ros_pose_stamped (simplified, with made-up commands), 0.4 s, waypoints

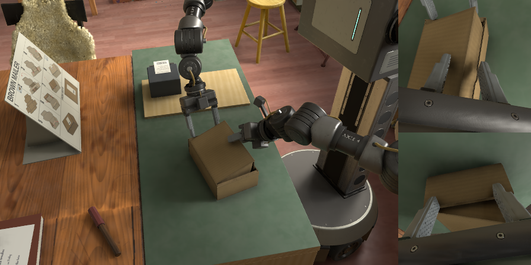R 555 -29 831, 1 47 -88, -100 -1 -2, 80. L 498 90 863, 33 -65 -69, -90 1 -44, 42. Base. Camera 922 802 1670, -28 -67 -69, -91 42 -4
right_pose: {position: {x: 0.5555, y: -0.0285, z: 0.8311}, orientation: {x: -0.690, y: 0.682, z: 0.167, w: 0.177}}
right_gripper: {position: 0.0799}
left_pose: {position: {x: 0.4983, y: 0.0898, z: 0.8626}, orientation: {x: 0.587, y: -0.706, z: 0.386, w: 0.090}}
left_gripper: {position: 0.0418}
base: {forward: 0.0000, left: 0.0000, turn_left: 0.000}

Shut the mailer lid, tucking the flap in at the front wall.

right_pose: {position: {x: 0.5528, y: -0.0343, z: 0.8445}, orientation: {x: -0.687, y: 0.687, z: 0.168, w: 0.170}}
right_gripper: {position: 0.0803}
left_pose: {position: {x: 0.4977, y: 0.0910, z: 0.8463}, orientation: {x: 0.634, y: -0.688, z: 0.303, w: 0.183}}
left_gripper: {position: 0.0417}
